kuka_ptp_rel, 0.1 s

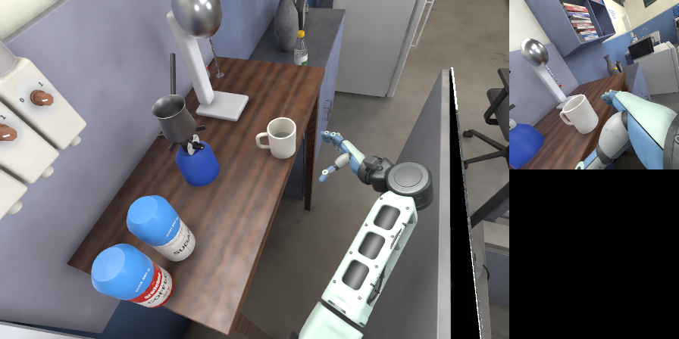R joints 25 42 14 37 61 83 3, 1020 -132 1210, -18 92 -35, 98 19 -2, 81, tips 12 -31 89, 18 110 90, 3 111 91, -11 111 88, -26 105 69. Camera 596 -199 1775, 50 30 -81, 35 -93 -13

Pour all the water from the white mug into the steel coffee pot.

PTP_REL {A1 -0.97, A2 2.03, A3 0.61, A4 -3.64, A5 0.76, A6 0.02, A7 2.68}
